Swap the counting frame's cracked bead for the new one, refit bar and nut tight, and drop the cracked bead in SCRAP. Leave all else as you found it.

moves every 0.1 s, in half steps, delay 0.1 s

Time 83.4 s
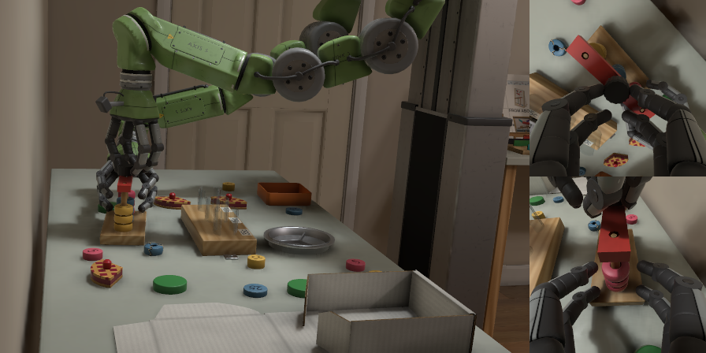C512 R436590602512552416401500485047t518468646i518532647m482532647r482468646e497528672 L442569590499600500421500562029t518521647i518476647m482485645r482513644e517521590

Rr500506500 L494500501500464500500t500503500i500498500m500497500r500504500
L490500502500432500500t500506500i500494500m500492501r500510501
Rm500504501 L485500505500404500500i500496500m500492502r500510502
L484502503500386500500i500499500m500492502r500509502
L482500499500380500500t500501499m500495501
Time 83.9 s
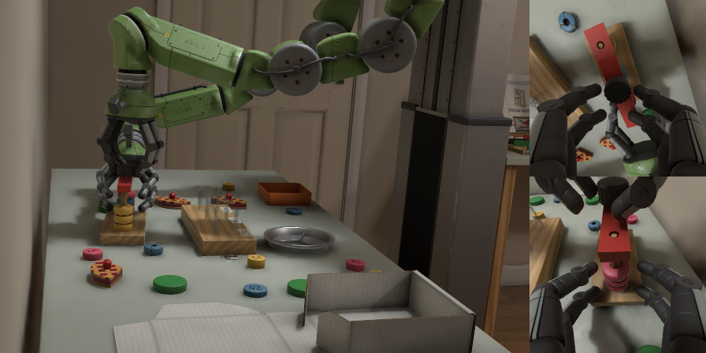C512 R436590602513552416401500485047t518468646i518532647m482532647r482468647e497528672 L439570591500600500400500503040t519528647i518471647m482476646r482525646e515517590

Rm500504500 L482500495500378500500
L483498490500378500500
L485500487500380500500r500501500
L489500485500380500500
L493500484500378500500
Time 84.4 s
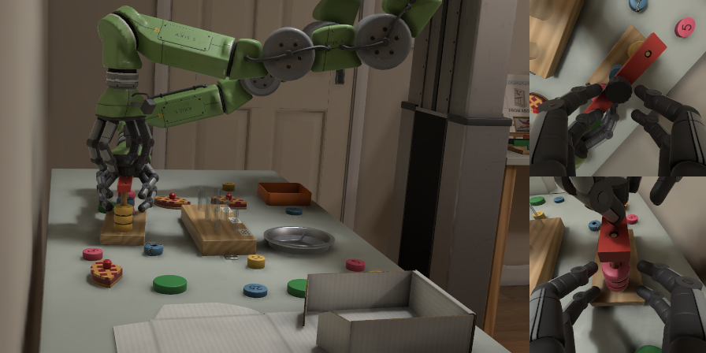C512 R436590602513552416401500485047t518468646i518532647m482533647r482468647e497528672 L435569589500600500441500419039t519528646i518473647m482473647r482527646e512511589

L496500480501378502500
Rr500506500 L498500481501380502500
L503500481500380500500
L507500482499378498500
Rm500503501 L512502484500378500500
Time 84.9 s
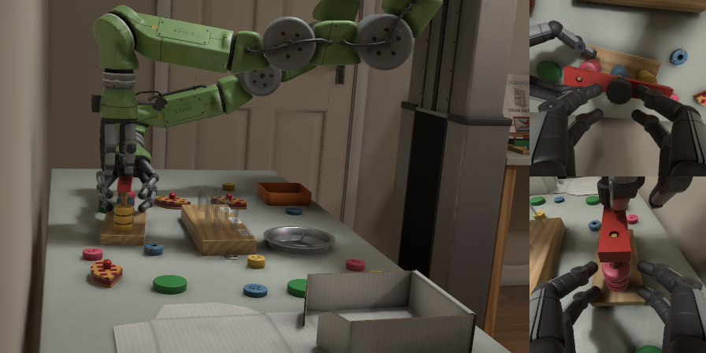C512 R436590602513552416401500485047t518468646i518532647m482533647r482468647e497528672 L435569584500600500553500415039t519528646i518473647m482473647r482527647e512506587

L514502487500380500500
L516500491500380500500
L517498495500378500500
L518500496500378500500
Rm500502500 L518500501500380500500
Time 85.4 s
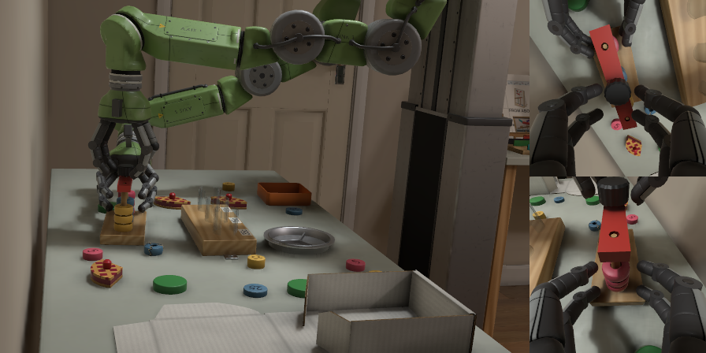C512 R436590602513552416401500485047t518468646i518532647m482533647r482468647e497528672 L439569582500600500600500496039t519528646i518473647m482473647r482527647e515504586

L516500506500380500500
L515500509500380500500
L514500511500378500500
L511502515502378499500
Rm500501501 L507500516502378499500
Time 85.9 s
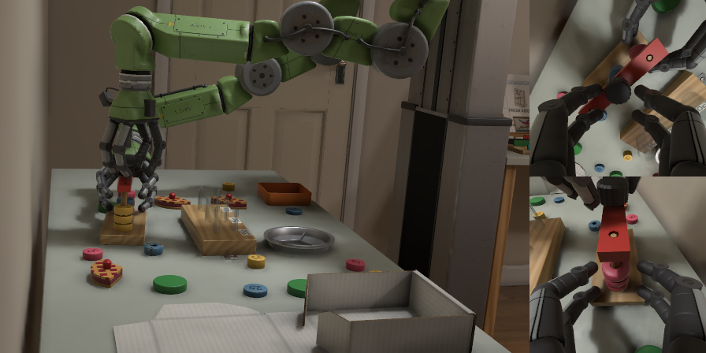C512 R436590602513552416401500485047t518468646i518532647m482533646r482468647e497528672 L443569584500600500551500586039t519528646i518473647m482473647r482527647e519499587

Rr500506499 L505500515500392500500t500496500i500506500m500505500r500495500
L501500513500414500500
Rm500501501 L499502507500446500500t500496500i500506500m500505500
L499500503500476500500t500496500i500504500m500505500r500495500
Lt500496500i500501499
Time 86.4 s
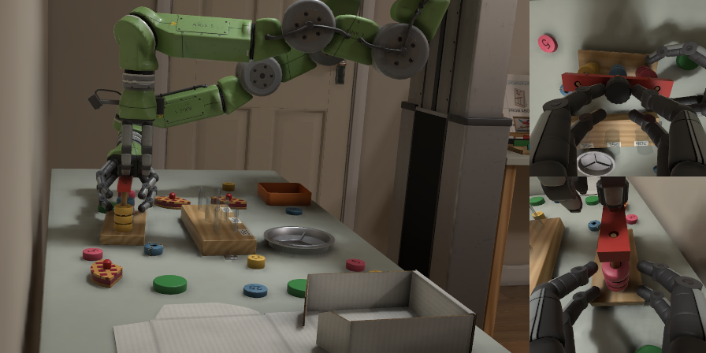C512 R436590602513552416401500485047t518468646i518532647m482533647r482468647e497528672 L443569587500600500479500598030t519524646i518478647m482478647r482523646e520498588

Rm500501501 L500500500t500499500i500504499
Lt500493498i500514495m500511496r500489496
Re499502498 L499500498500512500500t500487495i500524491m500520492r500481492e499516498
L499500494500536500500t500484494i500527489m500522490r500478490
L500500489500566500500t500486494i500524490m500513494r500487494
